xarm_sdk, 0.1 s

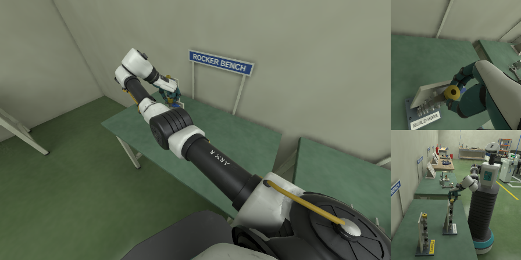R 651 -184 338, 12 -3 -99, -22 -97 0, 24, tips 15 28 124, 23 68 125, 6 66 125, -10 43 56, -22 42 51. Base. Head -26 44. Camera 86 -39 702, 62 -32 -72, -44 -90 2
arm.set_servo_cartesian([650.7, -184.0, 337.6, -180.0, -7.1, -12.9])
arm.set_gripper_position(210)
arm.move_thumb(15.3, 28.1, 124.2)
arm.move_index(22.9, 67.9, 125.4)
arm.move_middle(5.9, 65.6, 124.7)
arm.move_ring(-10.4, 42.8, 55.8)
arm.move_little(-21.9, 41.6, 51.1)
base.move(0.0, 0.0, 0.0)
head.move(-26.3, 43.7)

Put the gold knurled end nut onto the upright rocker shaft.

arm.set_servo_cartesian([650.8, -183.1, 336.6, -179.9, -7.0, -12.7])
arm.set_gripper_position(251)
arm.move_thumb(15.2, 24.6, 124.3)
arm.move_index(22.3, 71.1, 125.4)
arm.move_middle(5.9, 68.9, 124.6)
arm.move_ring(-10.6, 43.2, 55.6)
arm.move_little(-21.5, 41.5, 51.0)
base.move(0.1, 0.2, 0.0)
head.move(-26.2, 43.7)
